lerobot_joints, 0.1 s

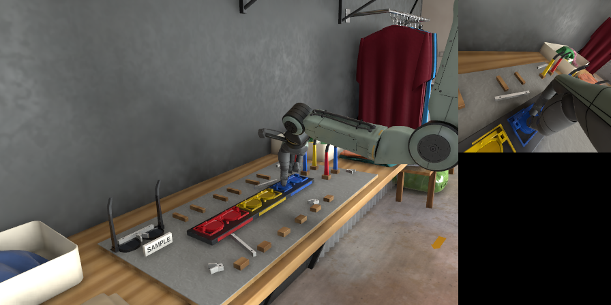R joints -18 3 97 -29 -75 63, 589 80 52, 10 10 -99, 75 -66 1, 0, tips 19 46 149, 22 68 150, 8 52 90, -13 48 80. Torso joints 758. Base. Camera -265 715 436, 86 -44 -26, -47 -88 -5
{"j1.pos": -18.1, "j2.pos": 3.2, "j3.pos": 97.5, "j4.pos": -29.0, "j5.pos": -75.3, "j6.pos": 62.9, "grip.pos": 0, "thumb_x.pos": 19.4, "thumb_y.pos": 45.9, "thumb_z.pos": 148.6, "index_x.pos": 21.7, "index_y.pos": 67.8, "index_z.pos": 150.5, "middle_x.pos": 7.8, "middle_y.pos": 52.5, "middle_z.pos": 89.9, "ring_x.pos": -13.4, "ring_y.pos": 48.2, "ring_z.pos": 80.3, "t1.pos": 758.0, "forward.pos": 0.0, "left.pos": 0.0, "turn_left.pos": 0.0}

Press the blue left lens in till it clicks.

{"j1.pos": -18.1, "j2.pos": 3.2, "j3.pos": 95.1, "j4.pos": -29.2, "j5.pos": -73.7, "j6.pos": 63.8, "grip.pos": 0, "thumb_x.pos": 19.7, "thumb_y.pos": 45.6, "thumb_z.pos": 148.4, "index_x.pos": 21.8, "index_y.pos": 67.6, "index_z.pos": 150.4, "middle_x.pos": 7.8, "middle_y.pos": 52.5, "middle_z.pos": 90.1, "ring_x.pos": -13.3, "ring_y.pos": 48.3, "ring_z.pos": 80.5, "t1.pos": 757.0, "forward.pos": 0.2, "left.pos": 0.0, "turn_left.pos": 0.0}
